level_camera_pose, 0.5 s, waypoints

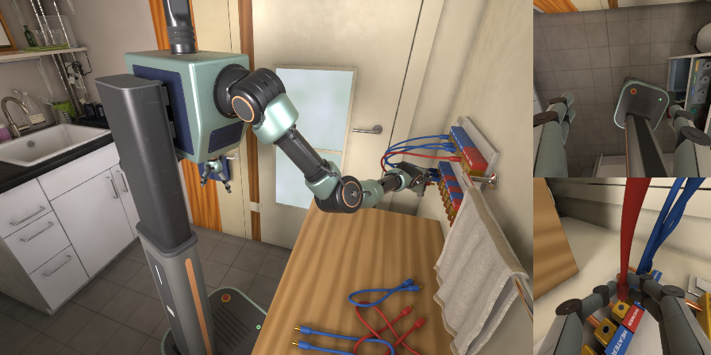R 599 556 885, 66 49 57, 11 -81 57, 10, tips 0 -14 145, 12 12 146, -12 14 147. L -255 685 1087, 0 100 0, 89 0 -46, 126, tips 0 75 145, 12 -74 147, -12 -74 147. Base. Camera 1523, -1 51 86, 100 2 0
R650639471566549557511419557010t500500500i500500500m500500500 L436671522500600500589500454126t500500500i500500500m500500500 B500500500

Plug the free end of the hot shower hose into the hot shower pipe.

R655639469564551558514418556000t500526486i500481491m500479490
